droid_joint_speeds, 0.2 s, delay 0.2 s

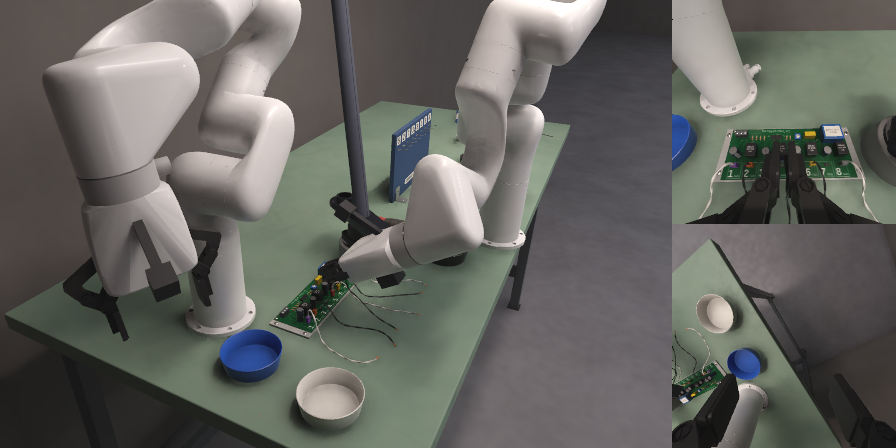R joints -52 -43 18 152 21 71 -50, 313 -445 227, 8 10 -99, 8 -99 -9, 89. L joints 38 19 23 133 71 53 -143, 131 -129 85, -69 -47 -55, -57 82 0, 7. Camera 838 -482 594, -79 40 -47, 45 89 0

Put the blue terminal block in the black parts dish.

[0.00, 0.00, 0.00, 0.00, 0.00, 0.00, 0.00, 0.00, -0.16, -0.51, -0.07, -0.08, -0.44, 0.69, 0.31, 1.00]
